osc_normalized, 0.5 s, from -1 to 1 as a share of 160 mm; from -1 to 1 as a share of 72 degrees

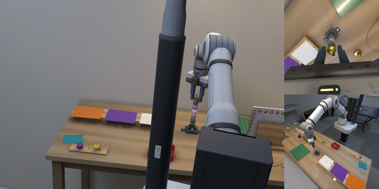R 733 139 978, 1 0 -100, -43 -90 0, 33. Camera -706 45 1588, 89 22 -40, 27 -96 7

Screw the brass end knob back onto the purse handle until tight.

[-0.002, 0.000, 0.003, 0.000, 0.000, 0.002, 1.00]
